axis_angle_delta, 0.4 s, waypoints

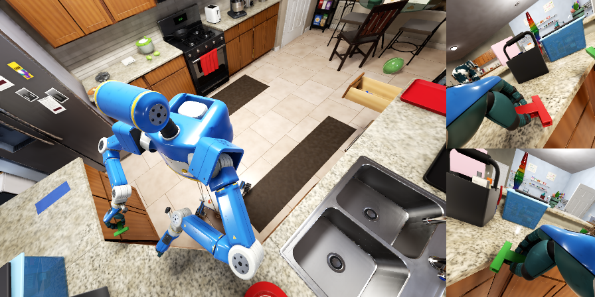R 513 -257 315, 36 20 -91, 77 -61 17, 19, tips 15 30 123, 21 64 125, 4 63 124. L 472 46 313, 29 -28 -92, -95 1 -31, 16, tips 14 -31 124, 21 -63 125, 4 -62 124. Base. Camera 278 424 1155, -43 -35 -84, -43 89 -15

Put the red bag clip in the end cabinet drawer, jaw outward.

right position: 0.0 0.0 0.1; rotation: 0.48 0.28 -0.83 0.9; gripper: 0.5; thumb: 0.1 0.7 -0.2; index: 0.0 -0.7 -0.2; middle: 0.0 0.0 0.0
left position: -0.1 0.0 0.0; rotation: -0.07 -0.89 0.45 0.1; gripper: 0.2; thumb: 0.1 -0.5 -0.1; index: 0.0 0.5 -0.1; middle: 0.0 0.1 0.0
base: -10.2 8.4 6.8
